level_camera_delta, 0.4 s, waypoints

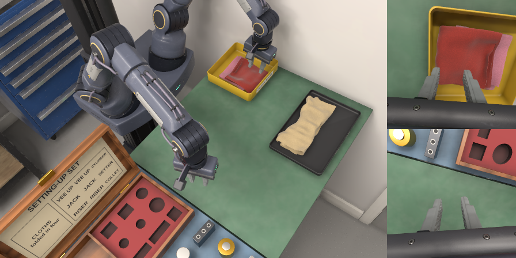R -79 909 430, 0 100 0, -95 0 32, 30. L 137 998 932, -9 99 7, -78 -11 62, 37. Camera 1091, -9 83 55, 99 10 0

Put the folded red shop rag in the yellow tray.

R500500500 L512430453495500494500
